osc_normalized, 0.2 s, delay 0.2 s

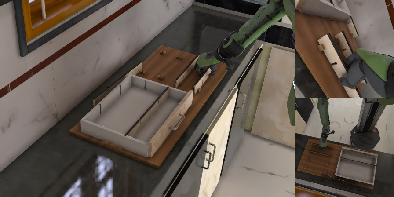R 341 -627 41, -9 -42 -91, 99 -9 -5, 22, tips 15 28 124, 21 65 125, 4 65 125, -13 66 122. Base. Camera 413 1001 1017, 9 -82 -57, -99 -14 5

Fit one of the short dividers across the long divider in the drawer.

[0.000, 0.000, 0.000, 0.000, 0.000, 0.000, 0.79, 0.000, 0.000, 0.000, 0.000, -0.014, 0.001, 0.000, -0.014, 0.001, 0.000, -0.014, 0.000, 0.000, 0.000, 0.000]
